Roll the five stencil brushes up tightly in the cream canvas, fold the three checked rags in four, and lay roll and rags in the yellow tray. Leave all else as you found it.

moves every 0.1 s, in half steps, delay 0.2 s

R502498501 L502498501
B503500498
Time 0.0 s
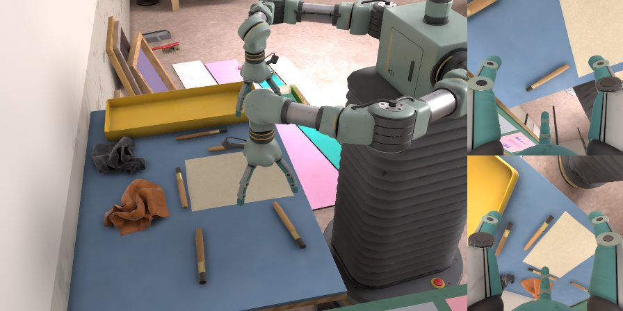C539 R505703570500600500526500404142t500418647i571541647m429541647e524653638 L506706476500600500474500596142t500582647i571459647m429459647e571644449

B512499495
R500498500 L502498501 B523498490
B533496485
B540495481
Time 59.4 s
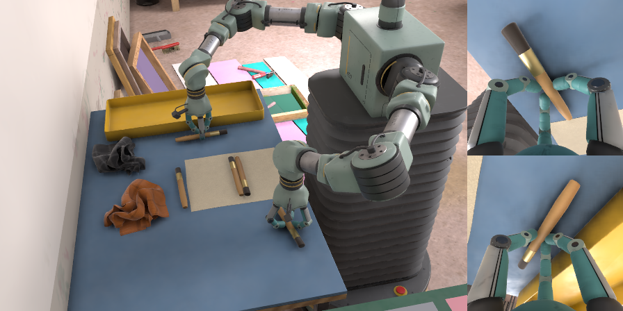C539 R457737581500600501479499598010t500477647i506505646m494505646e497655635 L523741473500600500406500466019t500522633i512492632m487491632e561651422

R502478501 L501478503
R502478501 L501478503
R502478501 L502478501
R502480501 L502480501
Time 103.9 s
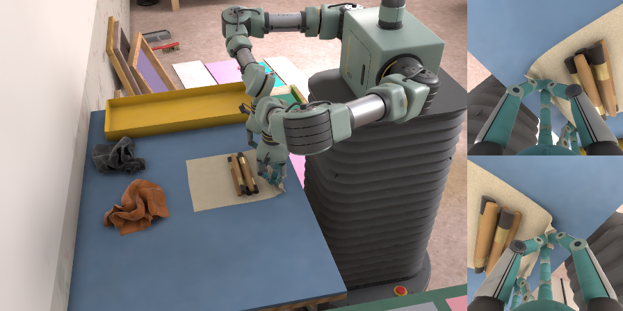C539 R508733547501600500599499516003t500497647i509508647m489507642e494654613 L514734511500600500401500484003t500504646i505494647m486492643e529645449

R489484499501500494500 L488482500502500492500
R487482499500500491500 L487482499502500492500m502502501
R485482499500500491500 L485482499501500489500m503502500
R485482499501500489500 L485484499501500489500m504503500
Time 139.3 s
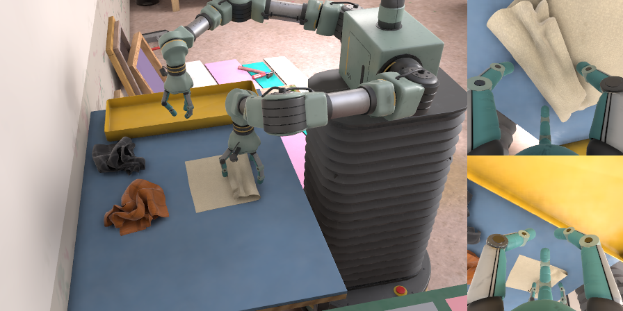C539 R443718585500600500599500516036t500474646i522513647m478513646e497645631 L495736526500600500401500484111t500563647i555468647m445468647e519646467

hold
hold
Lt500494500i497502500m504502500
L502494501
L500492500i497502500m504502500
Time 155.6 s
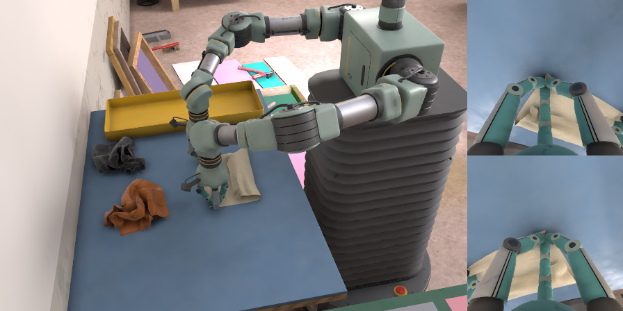C539 R461738548500600500575500566000t500490647i505503647m494503647e493657607 L472738494500600500405500531002t500509646i507496647m493495647e524649457

R502488501 L502490501
R503478499 L502480501
R504470497502500501500 L503472504
R507466499501500503500 L507468504501500503500
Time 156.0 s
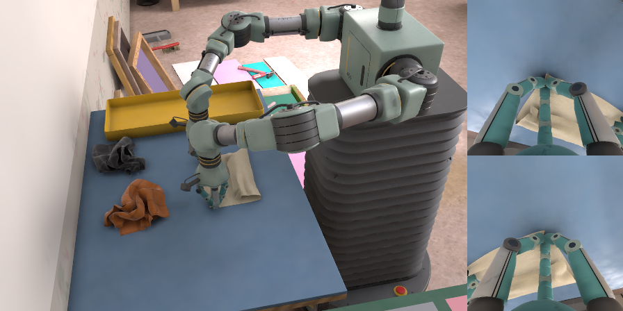C539 R461737548500600500575500566000t500490647i505503647m494503647e493656607 L472737494500600500405500531002t500509647i507496647m493495647e524649457

R512466502 L511468506
R516464504500500504500 L514468503500500504500
R519466503499500506500 L516468504499500506500
R520468504499500506500 L519470503499500506500
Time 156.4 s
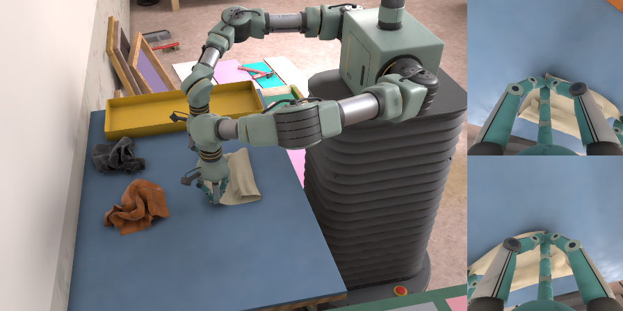C539 R462732548499600500575501566000t500491647i505503647m494503647e494653608 L472732495499600500405499532002t500509647i507496647m493495647e525646456

R522470505499500506500 L520472504499500506500
R527472505 L524474506499500506500
R527474505499500506500 L525476505499500506500
R528476506499500506500 L527476505499500506500
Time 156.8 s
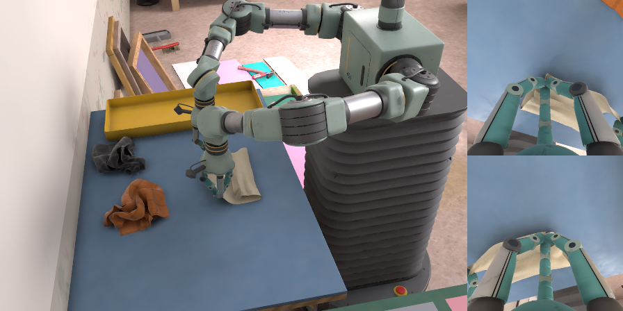C539 R465726548495600500575504566000t500491647i505503647m494503647e494648611 L475728495495600499405496532002t500509647i507496647m493495647e527642453

R530478507499500506500 L528480506
R531480506499500506500 L528482506499500506500
R533482507499500506500 L531484506499500506500
R535484508499500506500 L531486506499500506500
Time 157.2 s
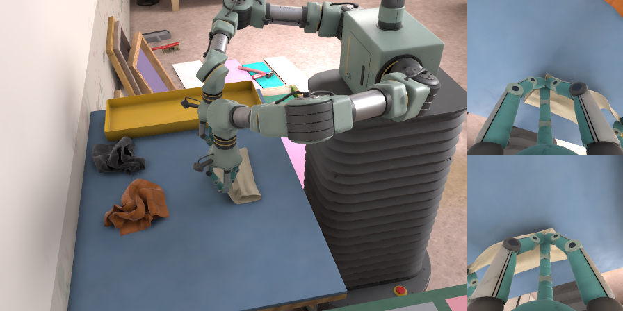C539 R470722549491600499575507566000t500491647i505503647m494503647e495644615 L480724496492600499405492532002t500509646i507496647m493495647e530639450

R535486508499500506500 L533488507499500506500
R536490506499500506500 L533490507499500506500
R536494506499500506500 L533492507499500506500
R536496509499500506500 L533496507499500506500
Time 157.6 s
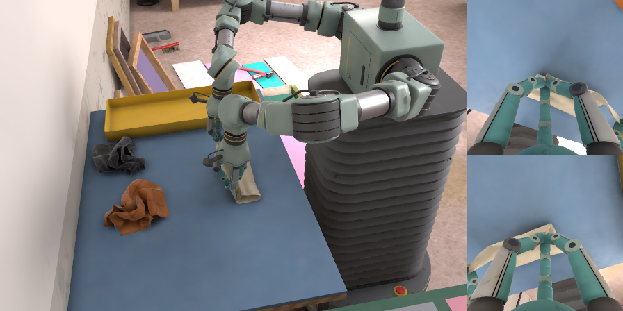C539 R476720550487599498574511566000t500491647i505503647m494503647e495642617 L485722497487599498406489532002t500509646i507496647m493495647e533636448

R536498509499500506500 L533498507499500506500
R536502509 L533502507499500506500
R535506508499500506500 L533504507499500506500
R535508508 L533506507499500506500
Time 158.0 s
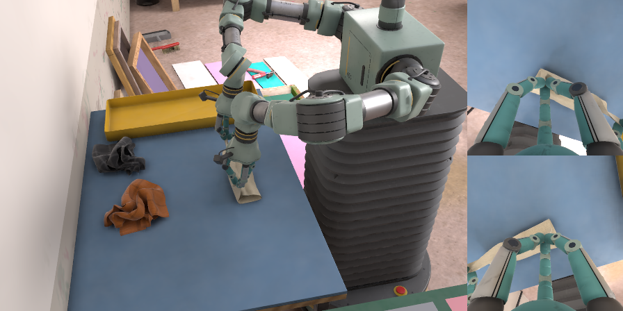C539 R482720551483599498574514566000t500491647i505503647m494503647e496640619 L490722498483599497406485532002t500509646i507496647m493495647e535635445

R535510508499500506500 L530508507e501500498
R533512507499500506500 L528512506499500506500
R533516507499500506500 L527514505499500506500
R529520505499500506500 L527516505498500508500
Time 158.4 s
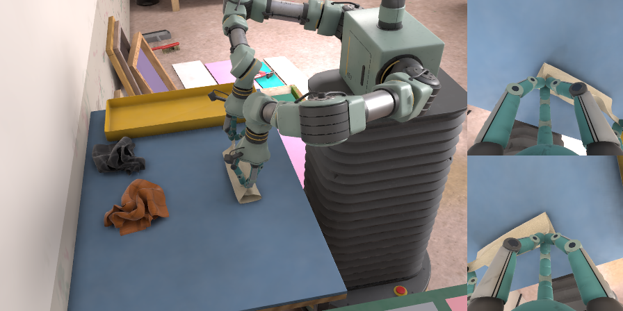C539 R488722552480598497573517566000t500491647i505503647m494503647e496641620 L496723499480598497407482532002t500509646i507496647m493495647e536636444

R527522505498500508500 L525518505498500508500
R523526504500500509500 L520520504498500508500
R520524504500500509500 L516520504498500508500
R516522504498500508500 L513518505499500506500
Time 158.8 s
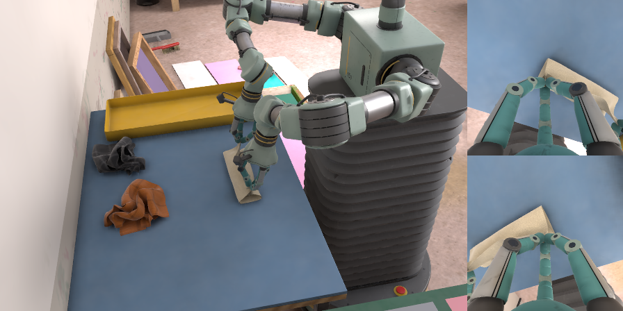C539 R492726553475597496572521566000t500491647i505503647m494503647e495642620 L500726499475597496408478532002t500509646i507496647m493495647e536637443

R510518503 L511516504499500506500
R507514504498500504500 L508512502
R505508503
hold
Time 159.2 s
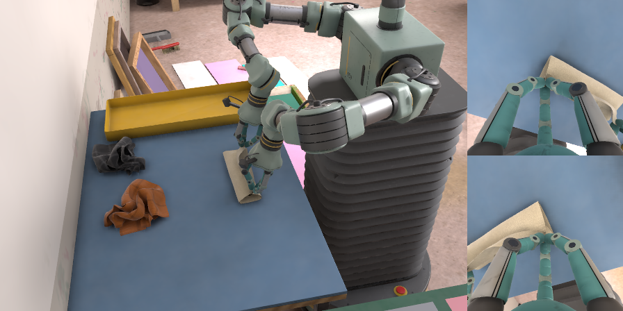C539 R494730553471596496572524565000t500491647i505503647m494503647e495645618 L502730500471596495409474532002t500509646i507496647m493495647e535640443

hold
hold
R506500501501500503500 L505500503500500504500
R510502503500500504500 L508502502
R516504504500500509500 L512504502498500508500
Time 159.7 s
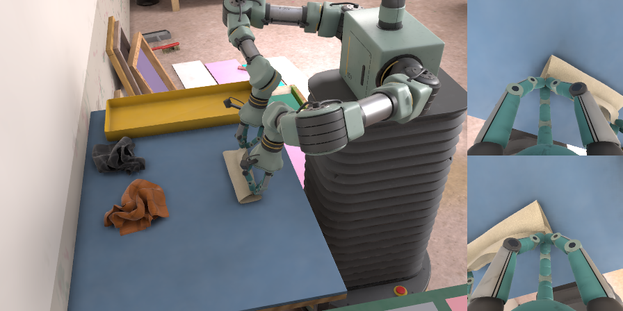C539 R495731553471596495571525565000t500491647i505503647m494503647e495646618 L502731500471596495409474532002t500509646i507496647m493495647e535641443

R518506505497500510500 L512506502500500509500
R518510505497500510500 L514508503500500509500
R515512506498500508500 L511510501500498509500
R511510504 L508510502499500506500
